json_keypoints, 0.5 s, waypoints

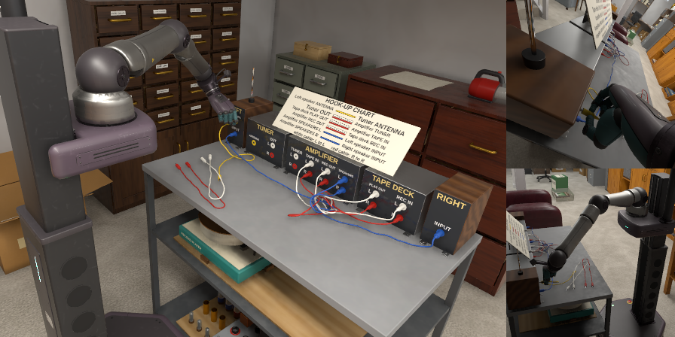R 666 234 95, 19 0 -98, -3 -100 0, 0, tips 18 35 106, 18 56 108, 6 45 62, -10 43 56, -22 42 51. Base. Camera -349 -902 697, 64 62 -46, 72 -69 6
{"arm": {"points": [642.3, 235.0, 212.3, 666.0, 244.6, 94.6, 665.4, 224.2, 94.6], "thumb": [18.3, 35.2, 105.5], "index": [18.5, 56.1, 108.4], "middle": [6.3, 45.0, 61.8], "ring": [-10.4, 43.4, 55.5], "little": [-22.0, 41.6, 50.9]}, "base": [0.0, 0.0, 0.000]}

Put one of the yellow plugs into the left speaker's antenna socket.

{"arm": {"points": [657.0, 234.7, 213.1, 680.0, 244.3, 95.4, 679.4, 224.4, 95.3], "thumb": [18.9, 43.9, 99.9], "index": [19.9, 48.3, 104.1], "middle": [6.3, 45.0, 62.8], "ring": [-10.6, 43.7, 55.3], "little": [-21.5, 41.6, 50.9]}}
